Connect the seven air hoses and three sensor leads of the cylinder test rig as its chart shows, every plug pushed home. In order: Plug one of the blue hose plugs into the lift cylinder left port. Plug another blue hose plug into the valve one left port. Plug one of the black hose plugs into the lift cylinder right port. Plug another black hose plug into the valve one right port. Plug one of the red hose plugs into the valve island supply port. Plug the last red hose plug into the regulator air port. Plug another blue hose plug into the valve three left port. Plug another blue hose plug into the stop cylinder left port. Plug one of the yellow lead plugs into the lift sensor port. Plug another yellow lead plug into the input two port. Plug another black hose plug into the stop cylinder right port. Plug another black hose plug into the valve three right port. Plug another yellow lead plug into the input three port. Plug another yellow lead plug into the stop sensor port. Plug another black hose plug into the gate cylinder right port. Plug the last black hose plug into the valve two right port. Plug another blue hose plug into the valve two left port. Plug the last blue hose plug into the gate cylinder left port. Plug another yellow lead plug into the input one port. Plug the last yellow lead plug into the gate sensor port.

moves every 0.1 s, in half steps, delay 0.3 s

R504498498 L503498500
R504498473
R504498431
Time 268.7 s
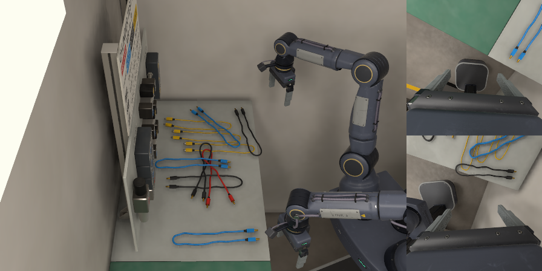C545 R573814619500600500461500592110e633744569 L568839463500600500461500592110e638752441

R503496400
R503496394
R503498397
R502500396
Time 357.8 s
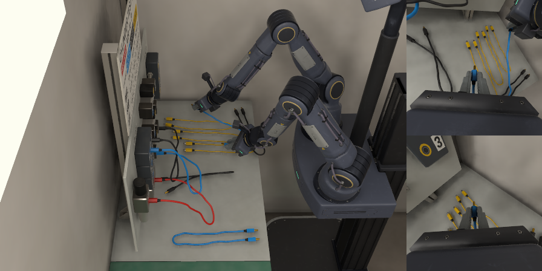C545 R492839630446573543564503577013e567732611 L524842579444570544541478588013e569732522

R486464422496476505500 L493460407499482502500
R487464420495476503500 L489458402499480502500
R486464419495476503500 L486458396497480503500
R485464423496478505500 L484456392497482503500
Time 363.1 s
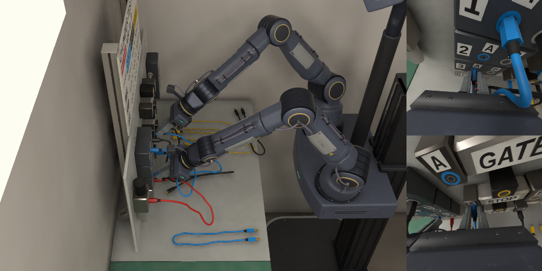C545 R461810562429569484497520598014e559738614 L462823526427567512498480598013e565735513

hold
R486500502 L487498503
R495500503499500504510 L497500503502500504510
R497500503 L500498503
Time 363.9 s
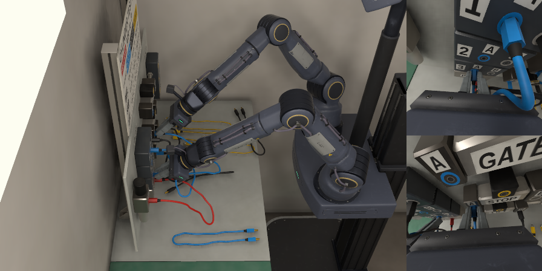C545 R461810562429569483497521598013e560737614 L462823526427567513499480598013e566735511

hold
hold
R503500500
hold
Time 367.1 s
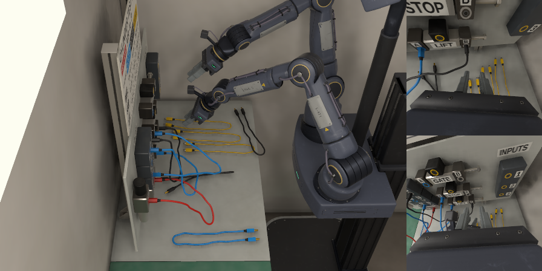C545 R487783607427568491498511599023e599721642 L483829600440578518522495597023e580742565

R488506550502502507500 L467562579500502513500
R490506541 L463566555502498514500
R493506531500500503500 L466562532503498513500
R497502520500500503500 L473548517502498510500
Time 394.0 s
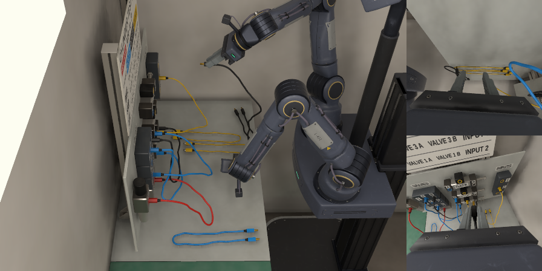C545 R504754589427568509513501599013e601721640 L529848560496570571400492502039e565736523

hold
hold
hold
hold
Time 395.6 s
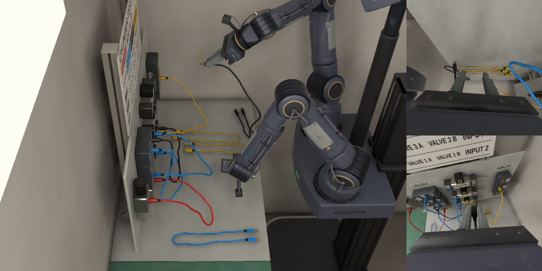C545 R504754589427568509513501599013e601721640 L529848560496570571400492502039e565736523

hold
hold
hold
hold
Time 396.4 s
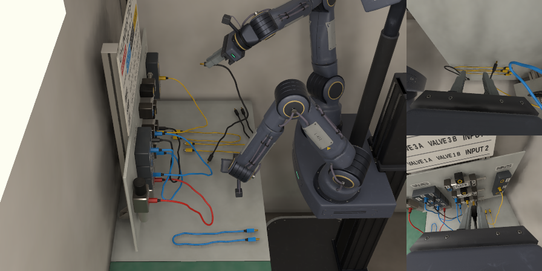C545 R504754589427568509513501599013e601721640 L529848560496570571400492502039e565736523

hold
hold
hold
hold
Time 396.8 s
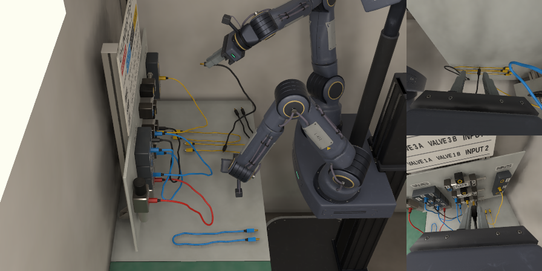C545 R504754589427568509513501599013e601721640 L529848560496570571400492502039e565736523

hold
hold
hold
hold
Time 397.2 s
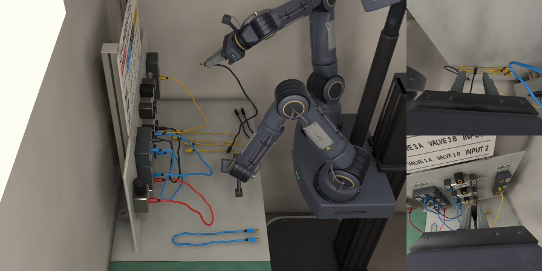C545 R504754589427568509513501599013e601721640 L529848560496570571400492502039e565736523

hold
hold
hold
hold
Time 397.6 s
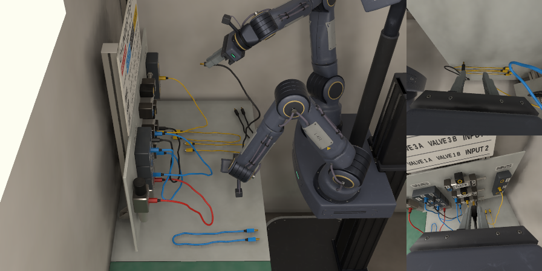C545 R504754589427568509513501599013e601721640 L529848560496570571400492502039e565736523

hold
hold
hold
hold
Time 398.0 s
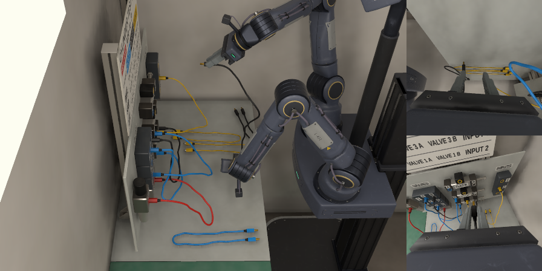C545 R504754589427568509513501599013e601721640 L529848560496570571400492502039e565736523

hold
hold
hold
hold
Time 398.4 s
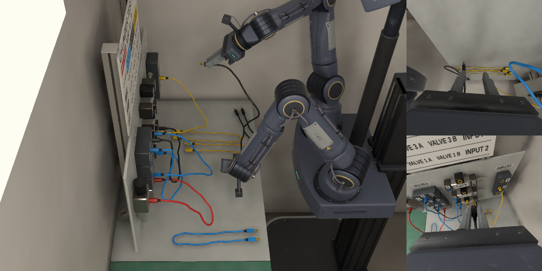C545 R504754589427568509513501599013e601721640 L529848560496570571400492502039e565736523

hold
hold
hold
hold
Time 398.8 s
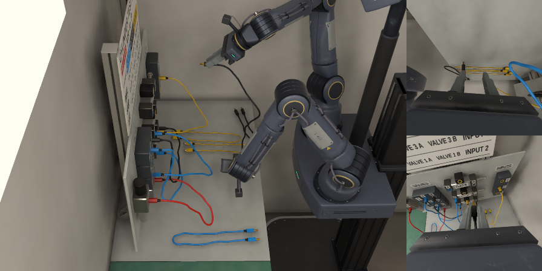C545 R504754589427568509513501599013e601721640 L529848560496570571400492502039e565736523

L508504512498500496500e497504516
L517512527498500493500e496506527
L527522550495500491500
R503498500 L534530563493500487500
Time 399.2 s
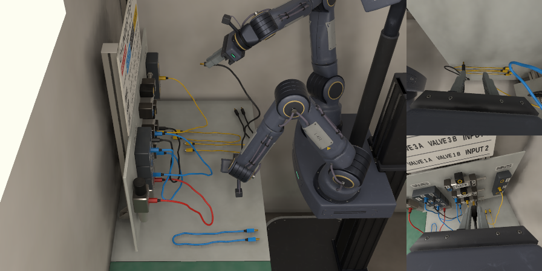C545 R504754589427568509513501599013e601721640 L529848560496570571400492502039e565736523

L534534569491500485500
L531536563493500487500
L521536553
L513534541500500497500
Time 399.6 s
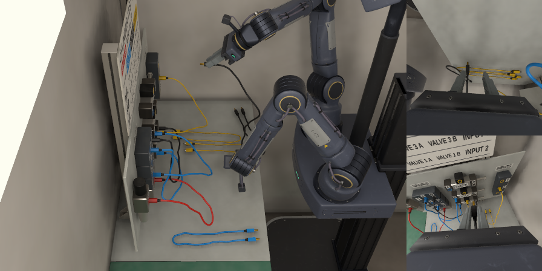C545 R504754589427568509513501599013e601721640 L534852570501573569400499502039e564738531

L506528528e486522527
L503518518
L502508507
hold
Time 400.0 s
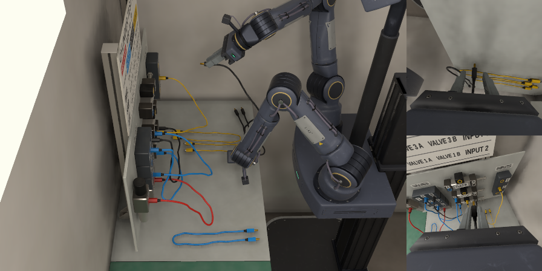C545 R504754589427568509513501599013e601721640 L538860581506575566400506502039e561743539

hold
L501498498500500500461
hold
hold
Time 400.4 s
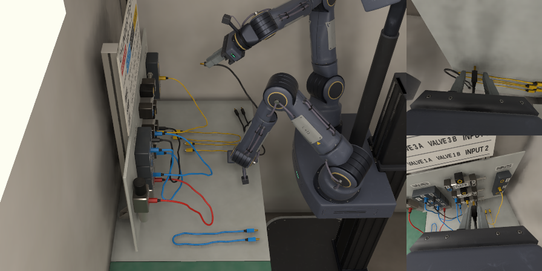C545 R504754589427568509513501599013e601720640 L539863584506574566400506502039e560745542

hold
hold
hold
hold
hold
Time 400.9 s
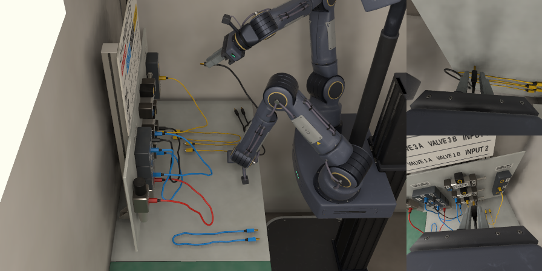C545 R504754589427568509513501599013e601720640 L538863584506575566400506502017e560745542

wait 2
R503508500 L500486490493506502500
R502520501 L496472476487512503500
R501536506500498500500 L490448461479524507500
R498548509 L484430446474534510500
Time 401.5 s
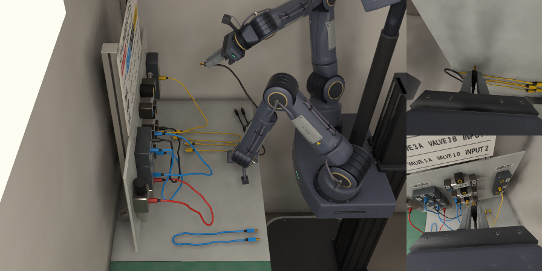C545 R504754589427568509513501599013e601720640 L539863584506575566400506503012e560745542

R496562512498498499500 L479416437470540515500e572450512
R493570515498498499500 L480414432471540517500e571456511
R491568518498496499500 L480414435469540519500
R488564518497496497500 L480414435470540522500
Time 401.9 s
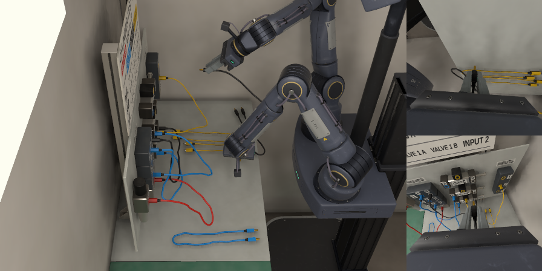C545 R503763590427568508512501599013e601720641 L536851575513584552402502521012e569737543

R485560519 L479416434470542525500
R483554515497498497500 L480418435470542525500
R478548511496496499500 L482418437470540527500
R475548508496496499500 L483416435472538529500
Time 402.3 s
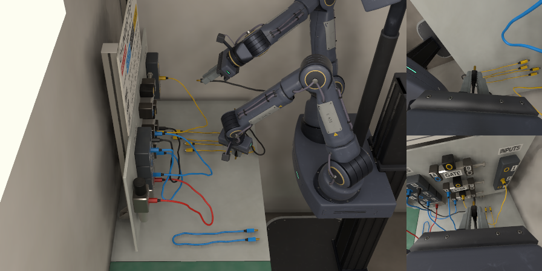C545 R500777594428569505510503599013e601721642 L531833561511595529412495548012e583728543

R473550501496496499500 L486416435473538530500
R468552498497494500500 L483418435473538530500e565478470
R468554495497494500500 L471434446474538533500
R468554495497494500500e453514495 L455458461475536534500
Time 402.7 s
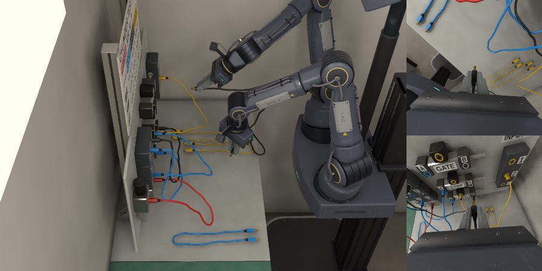C545 R495788596429570502507505600013e597722641 L527816548497600509431492572012e596722539

R465552495494494501500 L429488476476534537500
R464550497493496502500 L412510488477532538500
R464544497495496503500 L400526494480534541500
R461536497496496505500 L394532494483536543500
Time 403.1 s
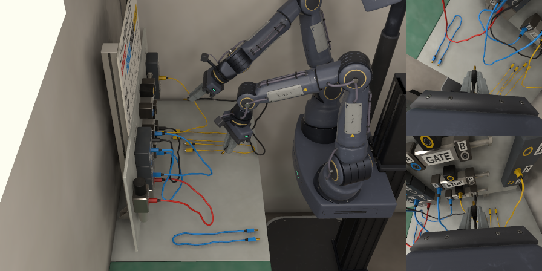C545 R488800595429570497503507600013e588724639 L519805538473596495454492589012e607718533

R458524497496498505500 L390536493489534542500
R457516499496500505500 L393540496495532542500
R459510500 L397548497497526536500
R464504500497500503500 L408552500500520526500
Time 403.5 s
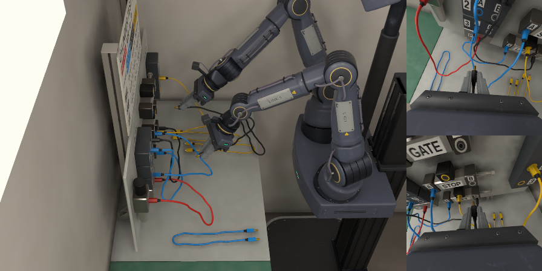C545 R479809595428569492500511599013e578727637 L497810536446584492479496598012e599721538

R472500500 L421548506502512517500
R480500499 L439538505502506510500
R490498500500500503500 L459522506
R496498499 L478508502499500502500
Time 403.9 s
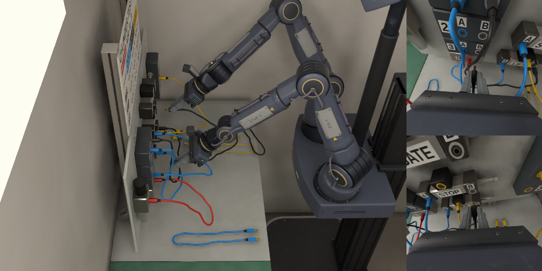C545 R471811595426567491500514599013e572730635 L476821536428570501497495600012e580727534

hold
R501498498 L497500500
hold
L501500498
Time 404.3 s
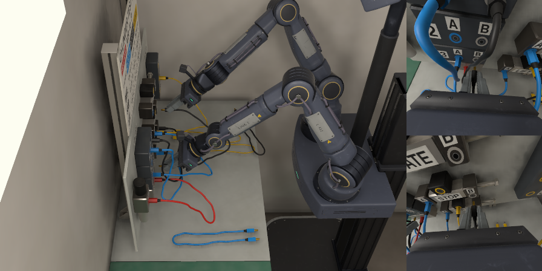C545 R468811595426566491500514599013e570732635 L468825537426567502499496600012e570733534

hold
hold
hold
hold
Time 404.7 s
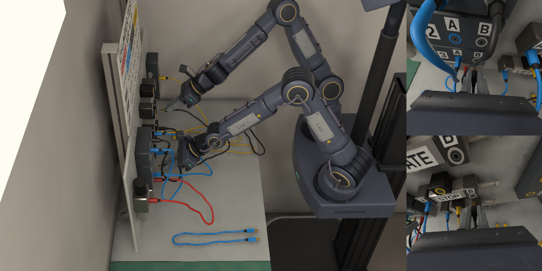C545 R468811595426566491500514599013e570732635 L468825537426567502498496600012e570733534

hold
R500494500 L500496500
R498492499 L497494503
R496492499 L495494503
R493494499498498499500 L492494504501498498500
R490496500 L492496501
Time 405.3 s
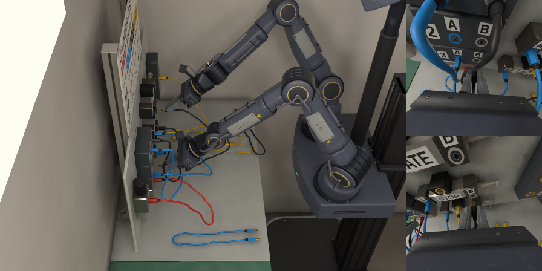C545 R468811595426566491500514599013e570732635 L468825537426567502498495600012e570733534

R490498500500500500500 L490498500
R491498498 L491498498
R491496498 L491498498
R490498500 L490498500
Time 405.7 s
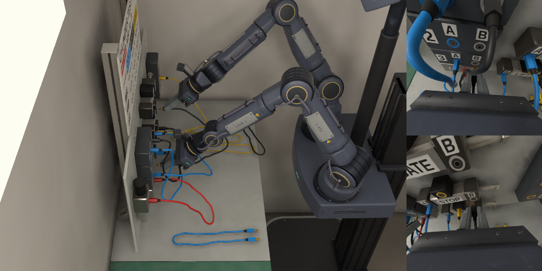C545 R466810595426567490499514599013e569733636 L466824538427568502497495600012e569734535

R492498501 L490498500
R488498498 L486498499
R486498499 L486500499
R483498499 L483500499
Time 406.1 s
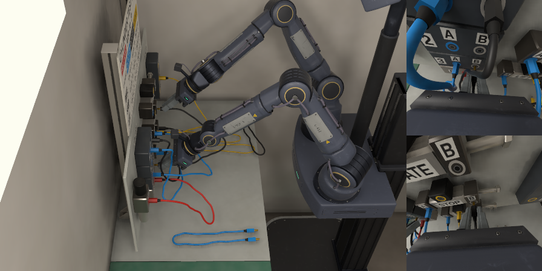C545 R464810595426567490500514599013e567734635 L464824538427568501497495600012e568735535

R484498500 L486500499
R480498499 L481500498
R477498500 L478500498
R474498500 L473500499499500502500
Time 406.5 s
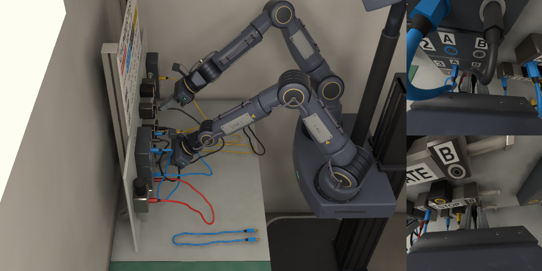C545 R462810595426567491500514599013e565735636 L462824538427568502497495600012e567736534

R472498500 L470500499
R477498500 L476500498
R496500499500500503500 L496500499
hold
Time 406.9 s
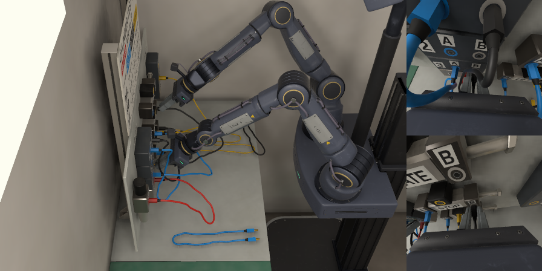C545 R461810595427568490500514599014e564736636 L461824538427569501497495600012e565737534

hold
hold
hold
hold
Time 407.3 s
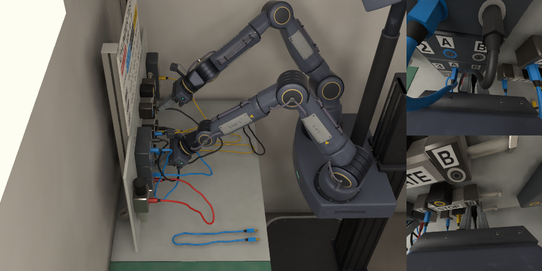C545 R461810595427567490499514599013e564736636 L461824538427568501498496600012e566736534

R497498500 L497500500
R497498500500500503510 L498500499500500500511
L500500500
R500498500
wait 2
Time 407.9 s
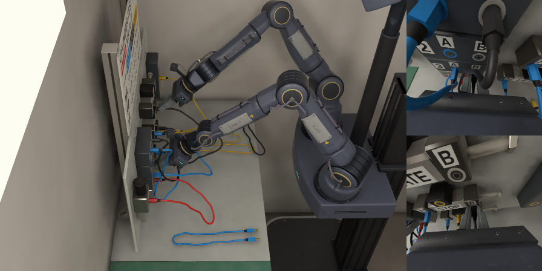C545 R461810595427567490499513599013e565735636 L461824538427568501497496600012e566736534

hold
hold
hold
hold
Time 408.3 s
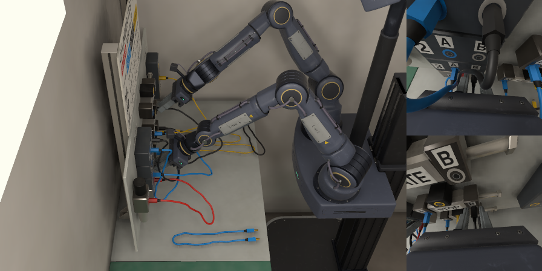C545 R460810595426567490499513599023e565735635 L460824538427568501497496600023e566736535

R512490502 L507494498
R524478502 L514486498500500500517
R549462503504502501500 L527476499
R570454505507502501500 L537466499501500498500
R593454503509504502500 L550456499503496493500
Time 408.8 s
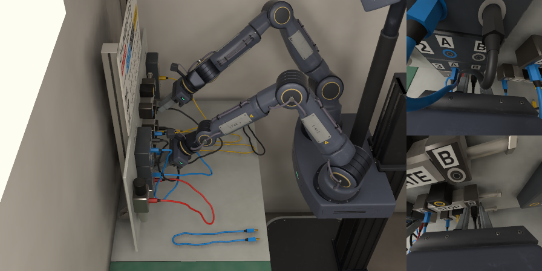C545 R461810595426567490499513599023e566735635 L461824538427568501497496600023e566736535

R608460500510504503500 L561452498504490488500
R615472498510506503500 L568450498505484484500
R614484499510508503500 L571450498508480478500
R596514505510510503500 L574450498509478473500
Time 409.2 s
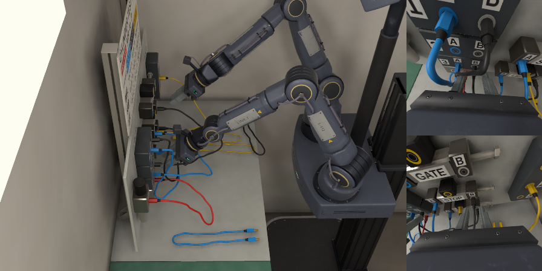C545 R474801596425566494501509600023e578727637 L468818537428569501496494600040e574730534

R574548511507510503500 L575454496510476472500
R553582520507510501500 L575462499511476470500
R541600525506510499500 L575476506513478472500
R536608529503510497500 L574496513513480474500
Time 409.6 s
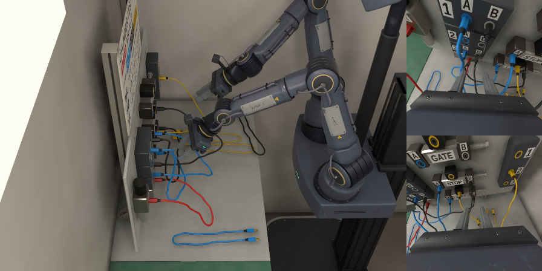C545 R497798596423564503505502600023e593722639 L482807537439579497482491598040e588724535

R539612531500508497500e426526487 L575512519513480474500
R537608530500506497500 L571528524513482474500
R535612530498504496500 L571536529514482473500
R528610533497502497500 L570540531514482473500
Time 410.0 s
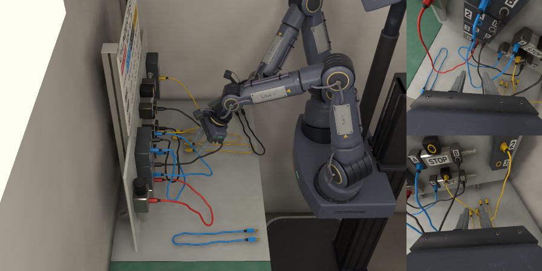C545 R506818601424564511513499599023e586723635 L498802538456590496465487593040e597721534

R518600532497500497500 L569538530514482476500
R486580527 L569536530514482476500
R447554519498498499500 L567534531514482476500
R410528513e473530504 L566532530516480474500
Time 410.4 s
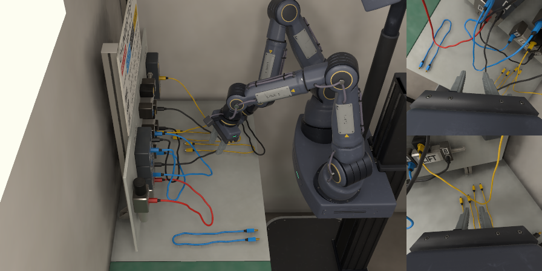C545 R513842608426566512516499599023e567733634 L512809544474596500450486586040e599720534

R390512509500498497500e483518496 L566530530514480476500
R384506504e480518489 L560526525515482478500
R391504505500498500500e476522488 L552522521514484483500
R416502502e479520488 L539518516510488488500
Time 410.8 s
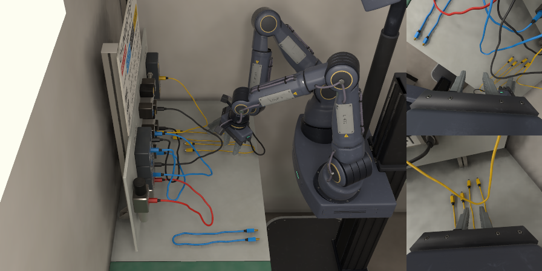C545 R503855613426567511515500599023e556744636 L526817551491599508437488576040e599720534

R449498500500498500500e488512490 L524510512506494492500
R477498500500498500497e494506495 L513504506504496495500
R493498499500498500509 L507500501
hold
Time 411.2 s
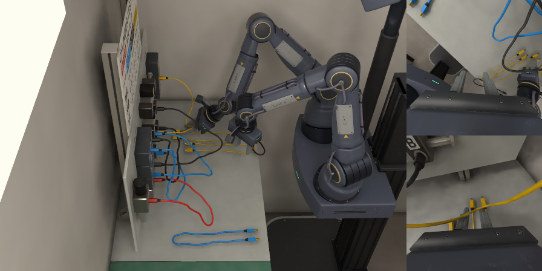C545 R481857614427567510514500599023e551748634 L536822555502599517427490567040e599720533

hold
hold
hold
hold
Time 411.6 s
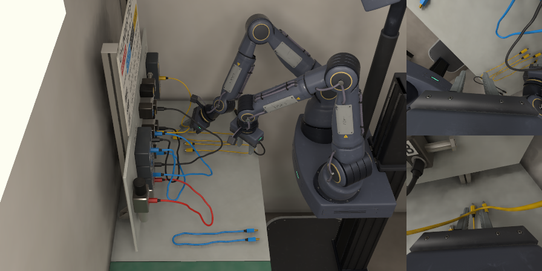C545 R477857614427568509513500599020e551749633 L538822556503598518425490566040e599720533

hold
R498508496
R494520495
R487534494500502500500
R483542496
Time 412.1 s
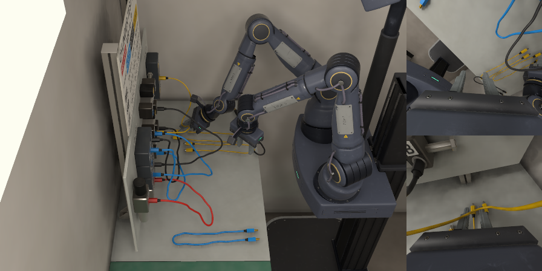C545 R477857614427568509513500599022e551749633 L538822556503598518426490566040e599720533

R484536497
R490524500
R497510500
hold
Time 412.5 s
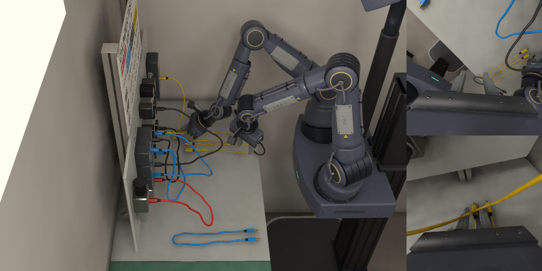C545 R474864613427568510514500599022e546755632 L538822556503598518426490566040e599720533

hold
R501498498500500500478
hold
hold
hold
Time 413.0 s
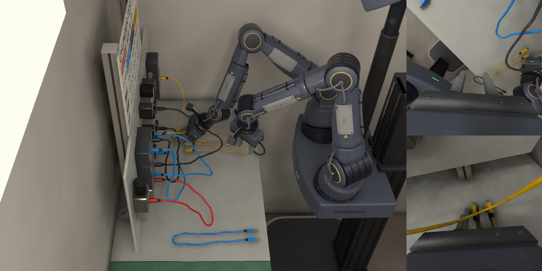C545 R473866613427568510513500599022e544758633 L538822556503598518426490566040e599720533

hold
hold
R503486500 L502500501
R507472501e515476494 L500502503501498498500
R526460500e525462497 L501504506503496497500
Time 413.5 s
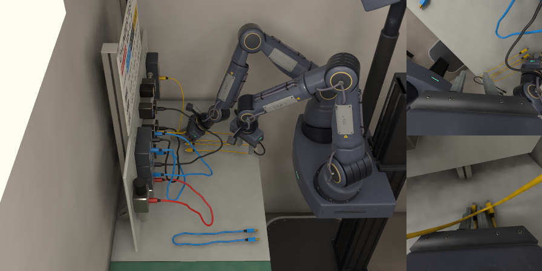C545 R473866613427568510513500599013e544758633 L538822556503598518426490566040e599720533

R550458499e530458504 L500504510504496495500
R581468498502500501500e531460509 L497506513505494497500
R608482497503500500500 L496510515507492495500
R621494497506502499500 L496512517508490493500
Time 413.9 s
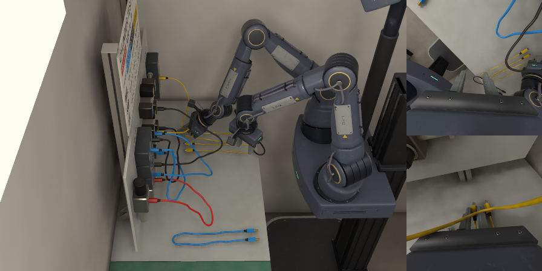C545 R476861613427568510513500599013e547754632 L538823557505598519424491565040e598720533

R621494497507502501500 L495514522508488493500
R601482496510502500500e518476484 L493516525511486493500
R575460499514502498500e531460474 L491518527513486493500
R534430499520504498500e557438471 L493518528513486493500
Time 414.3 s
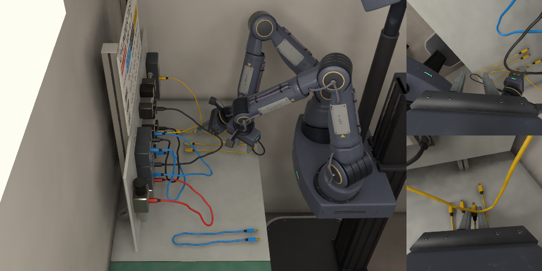C545 R498857613427567512514498599013e553746635 L537825561508597524420491560040e595721535

R502402501524504499500e578428476 L493518528512484494500
R484388500522504498500e591430486 L493518528512486494500
R480378499521504499500 L492518529512486494500
R484382500517504501500 L493518528512486494500
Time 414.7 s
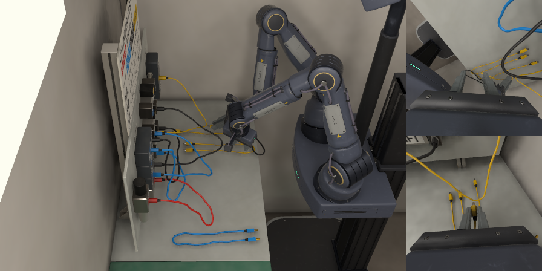C545 R510847613428566520515487598013e560738631 L535829567510594533414491550040e589724537

R487382503513504500500 L492516529514486496500
R490386502508506499500 L490516528514486496500
R492388501504506498500 L493518528514486496500e478516508
R492386501502506494500 L493518528513488497500e478516508
